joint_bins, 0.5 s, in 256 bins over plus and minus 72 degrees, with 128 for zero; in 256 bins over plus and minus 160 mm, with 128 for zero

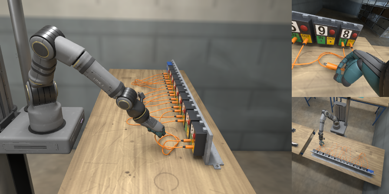R joints 60 29 44 114 -4 12 20, 521 -83 913, 10 48 -87, 85 -49 -17, 0, tips 14 28 90, 16 43 91, 6 37 55. Torso joints 539. Base. Camera 440 -879 1422, 4 92 -40, 100 -3 3

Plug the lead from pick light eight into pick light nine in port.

24 119 34 130 102 126 225 0 128 128 128 128 128 128 128 128 128 128 128 128 128
